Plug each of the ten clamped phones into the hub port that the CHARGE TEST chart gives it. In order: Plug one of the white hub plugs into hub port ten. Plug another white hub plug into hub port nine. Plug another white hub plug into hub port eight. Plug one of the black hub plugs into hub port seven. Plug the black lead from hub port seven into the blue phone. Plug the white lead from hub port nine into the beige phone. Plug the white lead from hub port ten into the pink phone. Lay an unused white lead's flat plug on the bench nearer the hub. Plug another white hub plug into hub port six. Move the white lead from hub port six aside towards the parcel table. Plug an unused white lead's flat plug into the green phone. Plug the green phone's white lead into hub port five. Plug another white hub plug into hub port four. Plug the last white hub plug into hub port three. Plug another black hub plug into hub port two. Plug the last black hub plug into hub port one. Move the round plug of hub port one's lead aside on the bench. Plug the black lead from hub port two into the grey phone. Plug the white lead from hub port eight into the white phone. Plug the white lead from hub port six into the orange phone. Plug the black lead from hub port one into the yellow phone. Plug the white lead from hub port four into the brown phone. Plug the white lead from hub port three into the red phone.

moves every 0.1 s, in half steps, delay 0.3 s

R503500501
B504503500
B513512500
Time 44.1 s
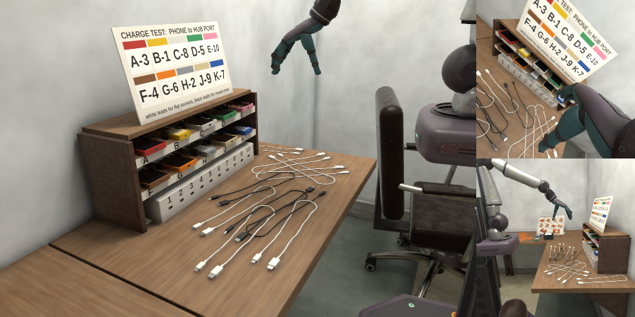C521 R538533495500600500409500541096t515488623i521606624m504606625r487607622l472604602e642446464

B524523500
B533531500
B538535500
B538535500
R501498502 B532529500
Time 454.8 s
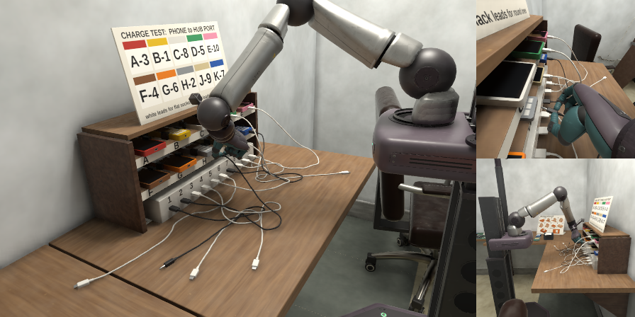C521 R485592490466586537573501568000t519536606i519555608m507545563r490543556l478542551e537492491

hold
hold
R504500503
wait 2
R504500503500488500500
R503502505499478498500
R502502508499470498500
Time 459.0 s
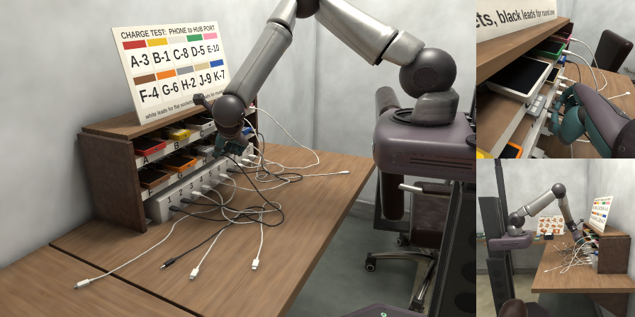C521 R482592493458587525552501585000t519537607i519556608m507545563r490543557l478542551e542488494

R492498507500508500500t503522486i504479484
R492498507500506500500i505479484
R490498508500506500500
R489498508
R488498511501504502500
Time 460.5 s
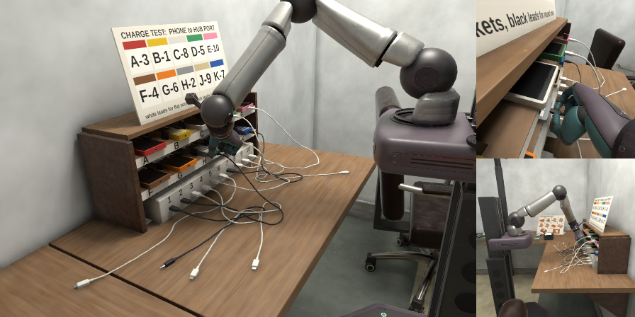C521 R479592495460587528559500581000t515537606i518556609m507545562r490543556l478542551e540491493

Rt507521487i505479483
hold
hold
R503498501
hold
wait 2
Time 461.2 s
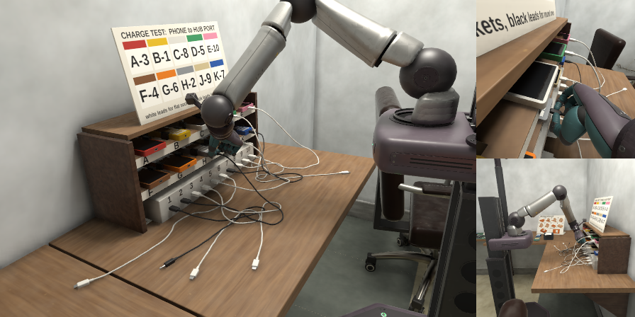C521 R479592495460587528558500581000t516537606i519556609m507545562r490543556l478542551e540491493

R503498501
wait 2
Rt507521487i505479483
Rt506517490i504482487
Rt502507497i501493496
Rt499499500i500501500
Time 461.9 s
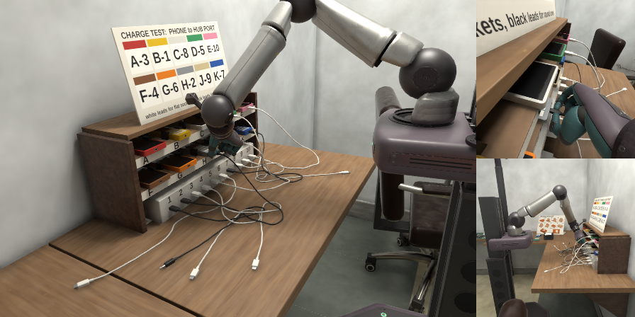C521 R479592495460587528558500581000t516537606i519556609m507545562r490543556l478542551e540490493

Rt499497500i500503500
Rt500495500i500505500
Rt501493501i500507499m500499505r500500503l500500502
Rt501497500i499505499m500499506r500498506l500499504
Ri499502500m500500507r500499504
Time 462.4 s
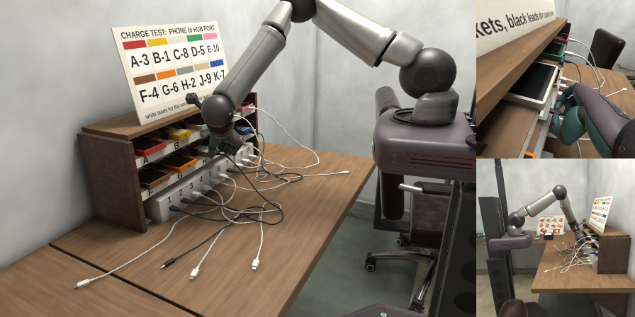C521 R479592495460587528559500581004t516533606i518560609m507545562r490543556l478542551e540490493

Ri500499500m500500506r500498505l501498505
R504492500i500499500m500500505r500498503l501498504
R509484495t501499500i500501500m500499504r500498503
R533474482500510500500r500500502l500500502
R563468466500520500500r500500502
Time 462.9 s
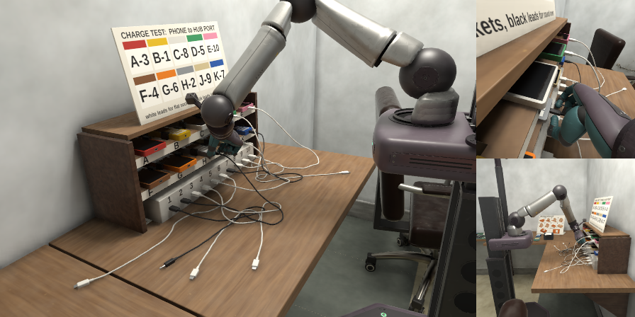C521 R479591495460587528559500581007t517531606i518563608m507544572r490540564l479539558e540490493

R592464456500540500500l500500501
R609464454500558500500
R619470463500574500500
R618476474501580497500
R615486494501584497500
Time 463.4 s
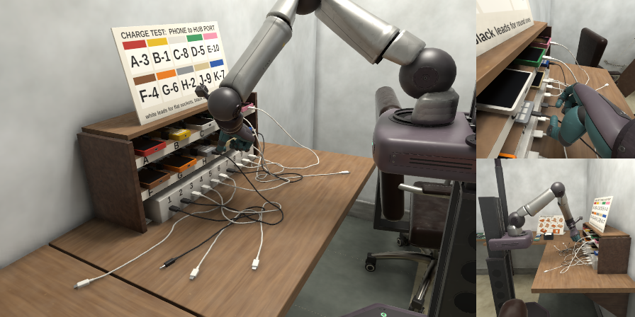C521 R493585488466587536574501567008t518530606i518564608m507543574r490540566l478539559e543484491

R611494512499586498500
R609504525500588500500
R604510532500588500500e540500556
R602516536500588500500
R600518537499588498500
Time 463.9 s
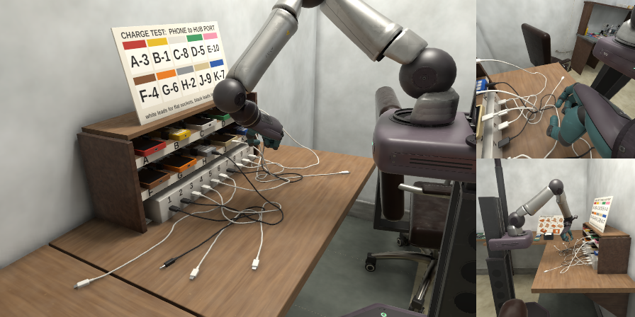C521 R519583488494587549599500511008t518530606i518564608m507543574r490540566l478539559e548481495

R601520538499588498500
R598524538500586500500
R599526539500586500500
R602530540500586500500
R603536542500584500500e590504565
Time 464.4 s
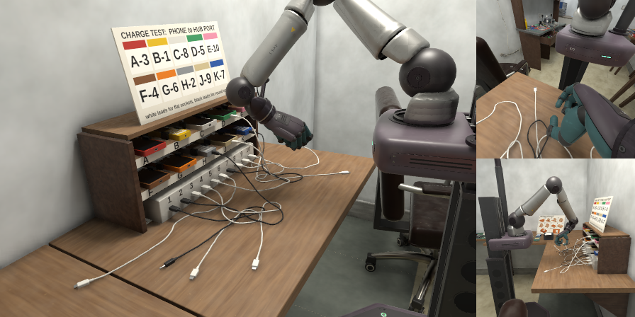C521 R542587495526587542585500448008t518530606i518564608m507543574r490540566l478539559e560481508

R604544544500582500500e606522577
R597562545499578498500e614546588
R587576543500572500500e613566586
R566584537500554500500e581570570
R542582527500534500500
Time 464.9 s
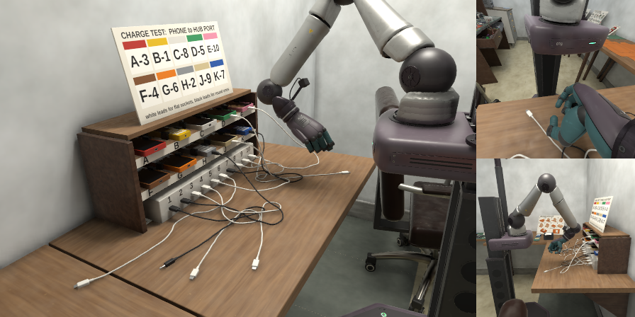C521 R565596504546587519537500407008t518530606i518564608m507543574r490540566l478539559e580483523

R520558516
hold
hold
R501500497
hold
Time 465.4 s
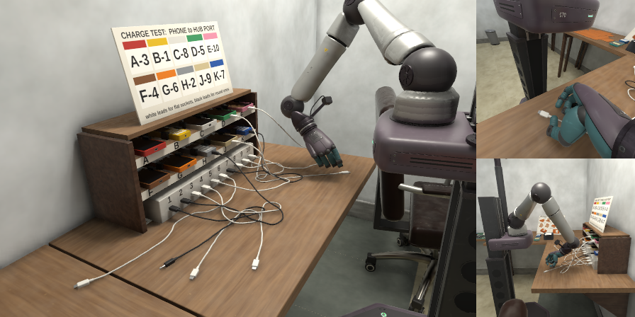C521 R574611509550586506512500401008t518530606i518564608m507543574r490540566l478539559e590496534

hold
hold
hold
R500500496
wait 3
R518514499501506502500
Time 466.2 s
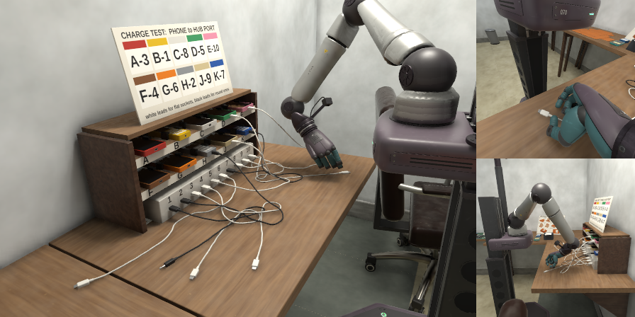C521 R574611509550586506512500401008t518530606i518564608m507543574r490540566l478539559e590496534

R534530500501510502500
R538540500
R530536500
R514526501
R507516501
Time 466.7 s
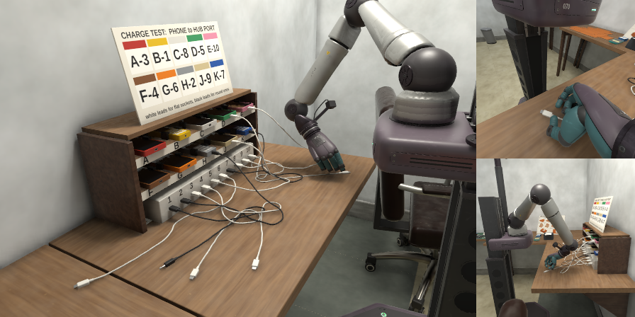C521 R578615509550587504508500400008t518530606i518564608m507543574r490540566l478539559e593498535

R502508499
hold
R502502499500500500500t499505500i500495500
hold
hold
Ri501495500
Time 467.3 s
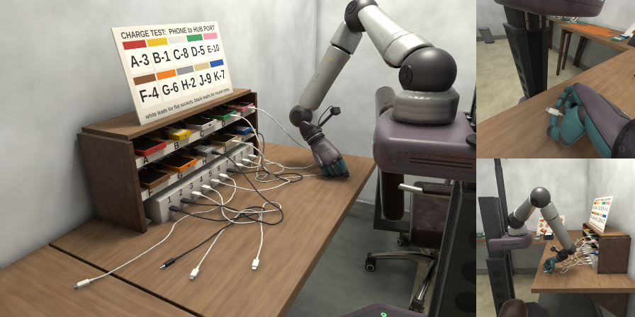C521 R579619509550587504508500400008t518530606i518564608m507543574r490540566l478539559e593500536

Rt500498500i500499500
Rt500500499i501497499m500500499r500500499
Rt500504497i501495497m500500497r500500497l501500497
Rt500507497i501494497
Rm500500497r500500497
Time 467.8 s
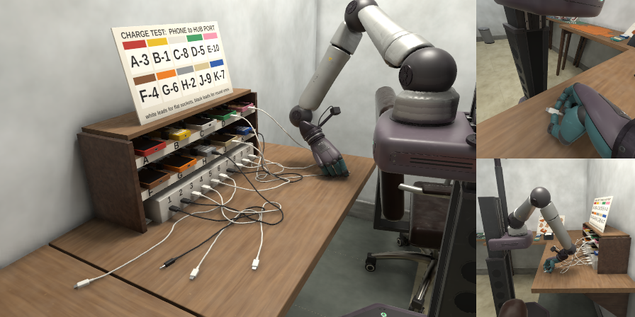C521 R579619509550587504508500400002t518534606i518558608m507543574r490540566l478539559e593500537

Rt500508497i501492497m500500497r500500497l501500498
Rm500500497l501500498
Rm500500497r500500497l500500498
Rm500500497r500500497l500500498
hold
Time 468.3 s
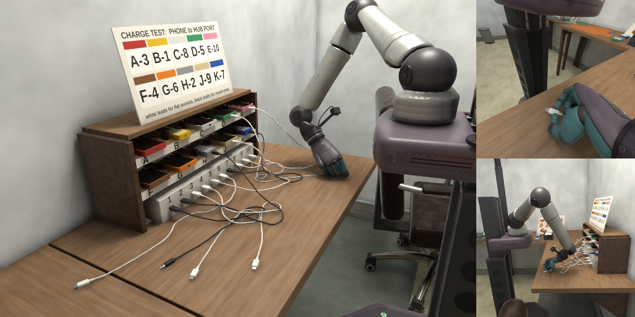C521 R579619509550587504508500400001t518534606i519558608m507543569r490540561l479539555e593500537

R499496498t501508496m500500497r500501498l500501498
R491468496500494500500
R477434492500484500500
R461406483500468500500t501505498i501495497m500501498r500501499l500501499
R444398473500452500500t500503499i500497498
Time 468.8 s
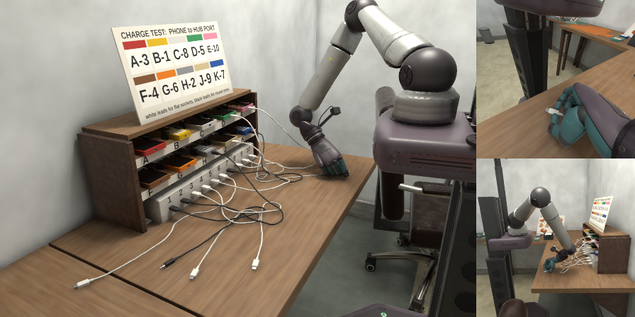C521 R579618509550587504508500400001t518534606i518557608m507543565r490540558l479540553e593499536

R432406462500440500500t500504498i501496497r499501499l500501499
R423418455500432500500t500505498i501495497m500501500r499501499l500501499
R418432449500428500500t500506498i501494497
R417442447502426499500t500507497i501493497r500502499
R417450443502424499500t500506497i501494497e412492448
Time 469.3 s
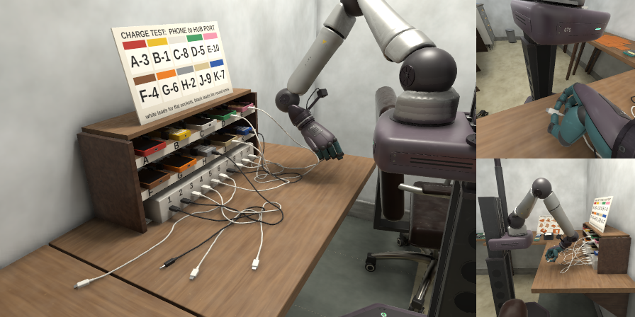C521 R566598504544587521543500410002t518534606i518558608m507545563r490542557l478541551e582486526

R418456442502424499500t501503499i501496498
R418460442500424500500
R417462445500422500500m500500501r500499501l501500501
R415464448500422500500
R412464452500422500500
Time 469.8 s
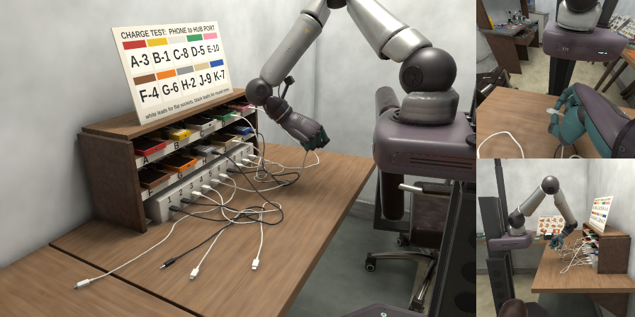C521 R549587494528587541582500443002t518534606i518558608m507545563r490543556l478542551e563483514

R409464459500422500500
R408462466502424499500
R404462475502424499500t500504498
R400462484500426500500i501495497e478482443
R393466497501428502500t500506497m500500499r500501499e489478451
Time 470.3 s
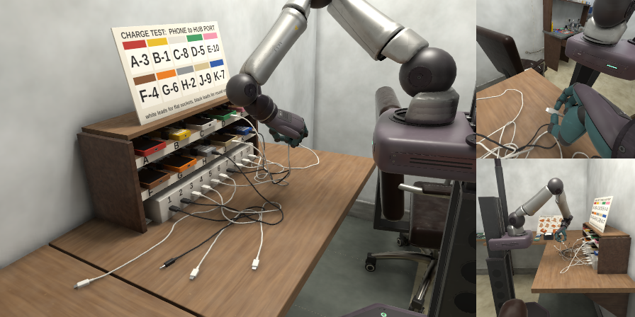C521 R528579484500587549600500500002t518534606i519557608m507545564r490542557l479542552e550482500

R388468508501430502500i501494496l500500499
R386474526501436502500t501507497i501493496
R388480541501442502500t501508496i501492495
R402488549501462502500
R419492549501480502500t501509496i502491496
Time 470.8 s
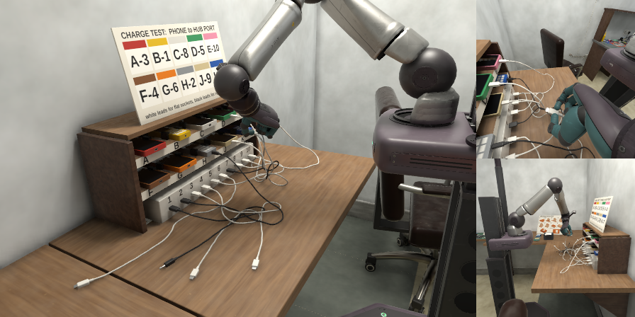C521 R500572482472587541583500556002t518534606i519557608m507545563r490543556l478542551e547479491

R445496537
R470498523
R486500512
R495498507t500506497i500494496
Rt501504498i500496497
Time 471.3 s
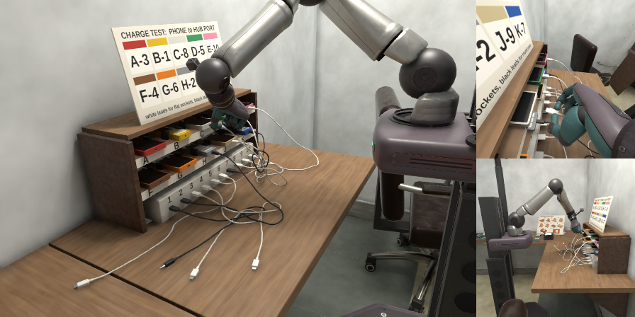C521 R484570490466587536572499570002t518534606i519557608m507545563r490543556l478542551e545482492

Rl500500501
Rt501504498m500500501r500500501
hold
hold
hold
